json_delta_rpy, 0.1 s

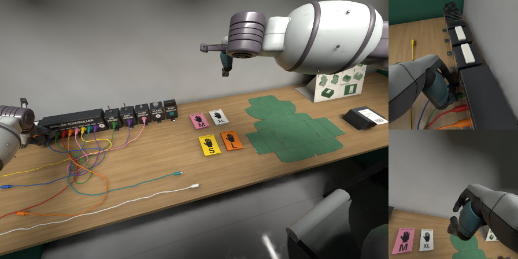R 661 -420 369, 29 -19 -94, 77 -53 35, 6, tips 24 40 133, 26 78 136, 9 54 93. L 976 398 36, 34 -38 -86, -10 -93 37, 0, tips 24 -45 133, 27 -71 136, 9 -56 79. Base. Head -27 47. Camera 179 -36 655, 61 -31 -73, -45 -89 0

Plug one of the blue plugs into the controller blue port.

{"left": {"position": {"x": 2.5, "y": -0.3, "z": 0.0}}}
